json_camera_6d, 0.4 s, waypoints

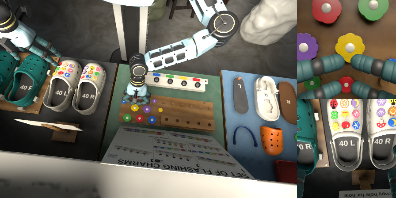R -383 -150 533, -6 35 93, 99 17 0, 112, tips 19 -66 131, 19 66 131, -19 66 131, -19 -66 131. L -57 19 731, -9 64 76, -99 -12 -2, 5, tips 19 12 107, 19 -10 106, -19 -13 109, -19 13 108. Base. Camera 710, 6 -35 -93
{"right": {"position": [-0.383, -0.150, 0.533], "rotation": [0.155, -0.922, 0.355, 0.986, 0.167, 0.005], "gripper": 0.112, "thumb": [0.019, -0.066, 0.131], "index": [0.019, 0.066, 0.131], "middle": [-0.019, 0.066, 0.131], "ring": [-0.019, -0.066, 0.131]}, "left": {"position": [-0.057, 0.019, 0.731], "rotation": [-0.082, 0.755, -0.650, -0.992, -0.122, -0.016], "gripper": 0.005, "thumb": [0.019, 0.012, 0.107], "index": [0.019, -0.010, 0.106], "middle": [-0.019, -0.013, 0.109], "ring": [-0.019, 0.013, 0.108]}, "base": [0.000, 0.000, 0.000]}

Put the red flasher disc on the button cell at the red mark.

{"right": {"position": [-0.383, -0.150, 0.533], "rotation": [0.155, -0.922, 0.356, 0.986, 0.167, 0.005], "gripper": 0.112, "thumb": [0.019, -0.066, 0.131], "index": [0.019, 0.066, 0.131], "middle": [-0.019, 0.066, 0.131], "ring": [-0.019, -0.066, 0.131]}, "left": {"position": [-0.025, 0.001, 0.708], "rotation": [-0.082, 0.755, -0.651, -0.992, -0.122, -0.017], "gripper": 0.002, "thumb": [0.019, 0.010, 0.107], "index": [0.019, -0.008, 0.106], "middle": [-0.019, -0.009, 0.106], "ring": [-0.019, 0.009, 0.106]}, "base": [0.000, 0.000, 0.000]}
